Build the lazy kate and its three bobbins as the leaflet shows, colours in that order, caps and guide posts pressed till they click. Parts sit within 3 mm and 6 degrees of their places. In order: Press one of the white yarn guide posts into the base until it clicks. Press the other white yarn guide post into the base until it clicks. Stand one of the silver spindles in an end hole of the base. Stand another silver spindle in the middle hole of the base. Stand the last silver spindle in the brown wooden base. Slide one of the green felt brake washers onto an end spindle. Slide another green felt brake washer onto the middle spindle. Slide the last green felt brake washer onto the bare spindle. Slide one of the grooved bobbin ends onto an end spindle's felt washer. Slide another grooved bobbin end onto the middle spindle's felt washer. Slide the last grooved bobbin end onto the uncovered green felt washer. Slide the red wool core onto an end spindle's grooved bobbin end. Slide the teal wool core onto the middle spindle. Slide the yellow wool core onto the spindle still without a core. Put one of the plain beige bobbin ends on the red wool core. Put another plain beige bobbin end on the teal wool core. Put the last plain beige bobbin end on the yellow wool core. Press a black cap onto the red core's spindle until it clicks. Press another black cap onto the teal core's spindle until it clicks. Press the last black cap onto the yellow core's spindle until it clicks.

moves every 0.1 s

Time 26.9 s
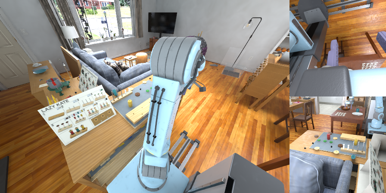C541 R564599372500600500569500573072e518521309 E454541

hold
B500497500
B500489500
B499478500
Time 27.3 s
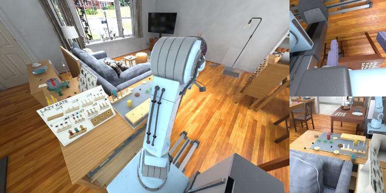C541 R564599372500600500569500573072e518521308 E454541

B499468500
B499458500
B498450500
B498443500
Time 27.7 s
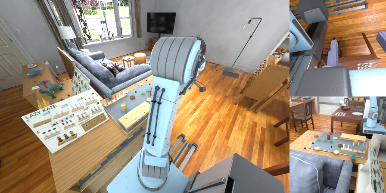C541 R564599372500600500569500573072e516521307 E454541

B499440500
B498437500
B498436500
B499436500
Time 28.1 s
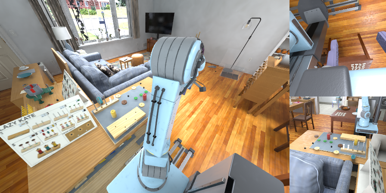C541 R564599372500600500569500573072e516521307 E454541

B498439500
B498445500
B499451500
B499458500
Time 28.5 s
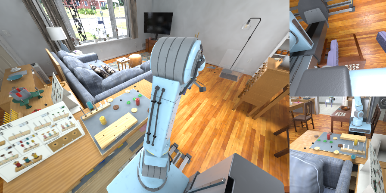C541 R564600371500600500569500573072e517522307 E454541

B499467500
B499477500
B499488500
hold
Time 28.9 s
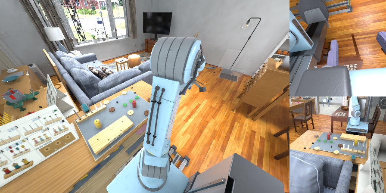C541 R564600372500600500569500573072e518522309 E454541

hold
hold
hold
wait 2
E508503
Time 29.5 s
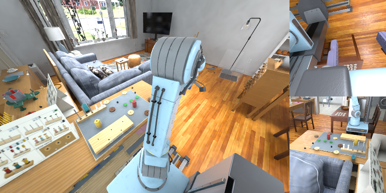C541 R564599372500600500569500573072e518521309 E454541

E532510
E565519
E595528
E610533
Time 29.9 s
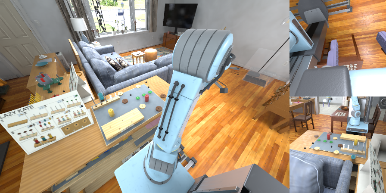C544 R593598355500600500583500556072e535520304 E466545

E606532
E582524
hold
hold
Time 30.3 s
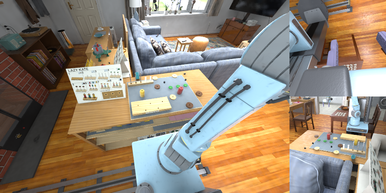C551 R634596312500600500598500520072e561518287 E488552

hold
hold
hold
hold
hold
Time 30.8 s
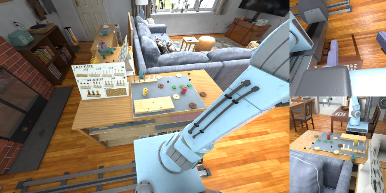C551 R636596309500600500598500518072e562518286 E490552

R496500504500500500460
R491500510500500500460
R484503519500500500460
R477507527500500500465
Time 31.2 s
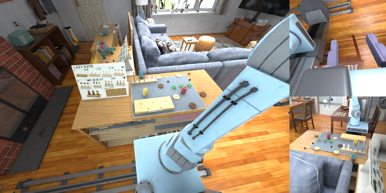C551 R630597315500600500598500518046e560517285 E490552

R470510535
R466512539
R465514540
R465515540
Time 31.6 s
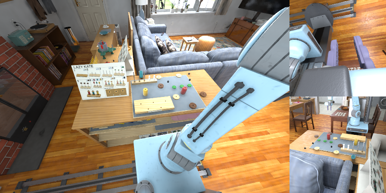C551 R616602332500600500598500518030e556517287 E490552

R466515540
R466516540500501500500
R466516540
R465516540
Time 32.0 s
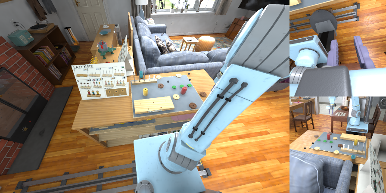C551 R601609349500600500599500517030e554518294 E490552

R465516540
R466515539
R465516540
R466516540
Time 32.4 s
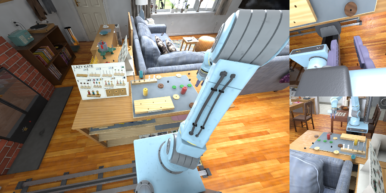C551 R585616366500600500599500517030e552521304 E490552

R466516539
R466516539500501500500
R466516540
R466517540
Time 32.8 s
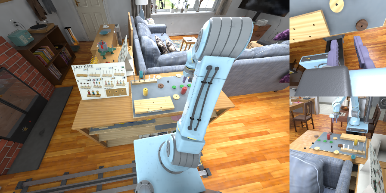C551 R571623384500600499599500516030e549527317 E490552

R466517539
R466516539
R465517540
R466517540
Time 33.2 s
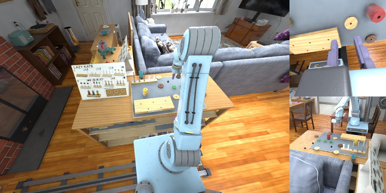C551 R556630401500600499599500516030e543535331 E490552

R466517540501501500500
R466517539
R465517539
R465517540
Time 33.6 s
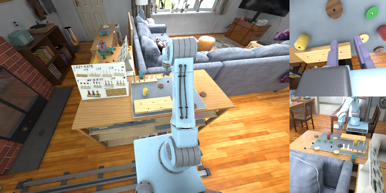C551 R540638418500600500599500515030e536547344 E490552

R466517540
R467517539
R470516535
R474513530
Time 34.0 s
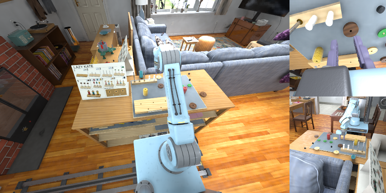C551 R527645434500600500599500515030e530564356 E490552

R481509521
R489506513
R496502506
hold
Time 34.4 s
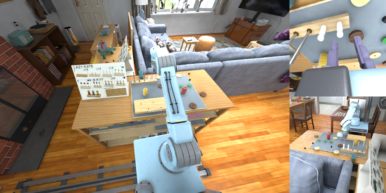C551 R522647439500600500599500515030e527573360 E490552

hold
R499503499
R498509498
R497517498
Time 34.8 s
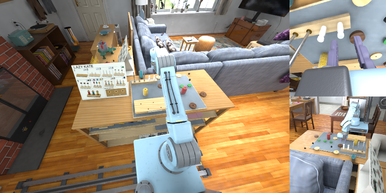C551 R522650438500600500599500515030e527573361 E490552

R498522498
R499524499
R500521499
R500516500
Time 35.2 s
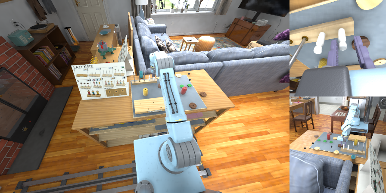C551 R521659438500600500599500515030e526577362 E490552

R500510500500501500500
R501505500
R502502500500500500500
hold
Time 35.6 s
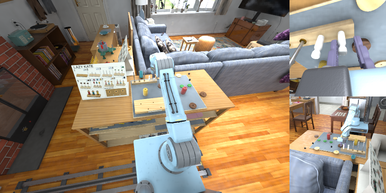C551 R522661438500600500599500515030e526578363 E490552

R500500500500500500477
R500499501
hold
hold
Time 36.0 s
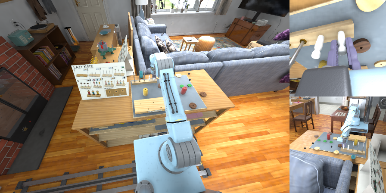C551 R522661438500600500599500515015e526578363 E490552

hold
hold
R500497500
R500493500
R500486499
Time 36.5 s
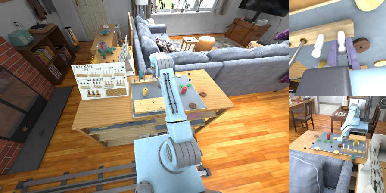C551 R522660438500600500599500515015e526578363 E490552

R500479498
R498478490
R495484476
R492491462
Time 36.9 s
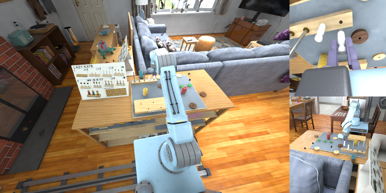C551 R521652433500600500599500515015e526568358 E490552

R491494454
R491495450
R490496448
R490497448
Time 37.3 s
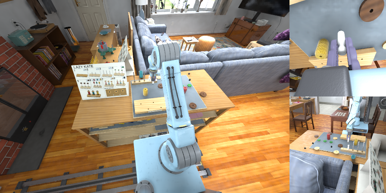C551 R517650412500600500599500515015e523551346 E490552

R490499449
R491499449
R490499449
R490499448
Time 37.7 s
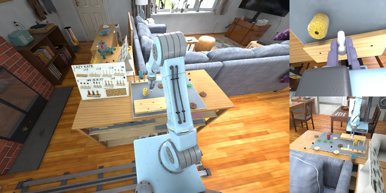C551 R512649389500600500599500515015e521539333 E490552

R490500449
R490501448
R490501448
R491501452
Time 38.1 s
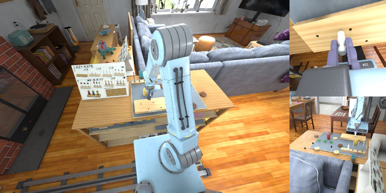C551 R508649367500600500599500515015e519531321 E490552

R492502458
R494503468
R496502478
R498501489
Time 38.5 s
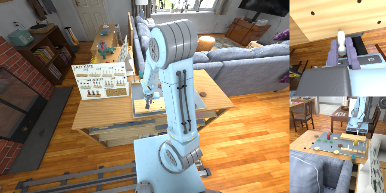C551 R506650352500600500599500515015e517528314 E490552

hold
hold
R500500500
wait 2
R500503499
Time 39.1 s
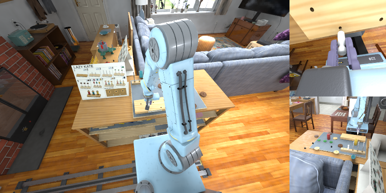C551 R505651351500600500599500515015e517528314 E490552

R499506497
R499507497
R500507499
R500508500
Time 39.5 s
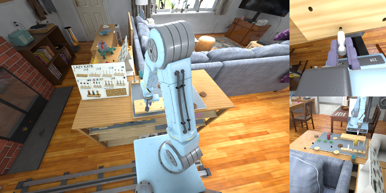C551 R505653350500600500599500515015e516529316 E490552

R500509500
R500510500
R500511500
R500510500
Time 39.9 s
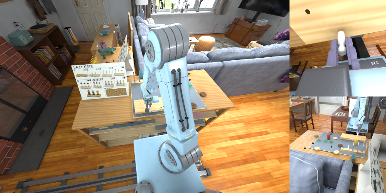C551 R505658350500600500599500515015e515532320 E490552

R500507500
R500504500
hold
hold
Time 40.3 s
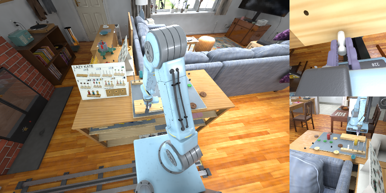C551 R505659350500600500599500515015e514532321 E490552

R500501500
R500500500500500500515
R500500500500500500511
hold
hold
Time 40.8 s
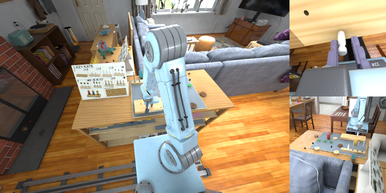C551 R505659350500600500599500515026e515532321 E490552

R500499500
R499495500
R499489500
R499480500
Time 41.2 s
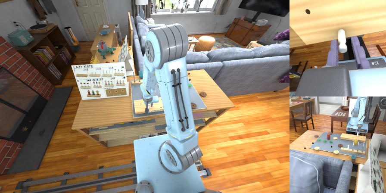C551 R505657350500600500599500515026e515531319 E490552

R500475502500500500505e505487479
R501479514500503500500e503493488
R501487526500507500500e501501502
R502494533499512500500e498506511
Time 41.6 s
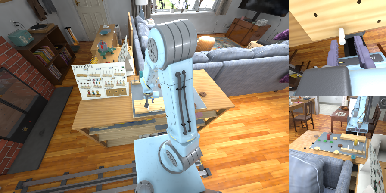C551 R505648356500600500600500510031e517528314 E490552

R503496533500516500500
R502497533500518500500
R502498533500519500500
R503499533500519500500
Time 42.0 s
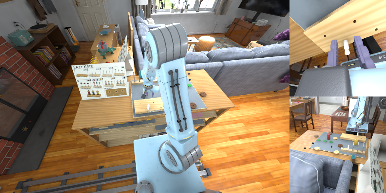C551 R506647371500600500599500483031e514532320 E490552

R502499532500518500500
R502499532501518500500
R503499533501519500500
R503499533500519500500
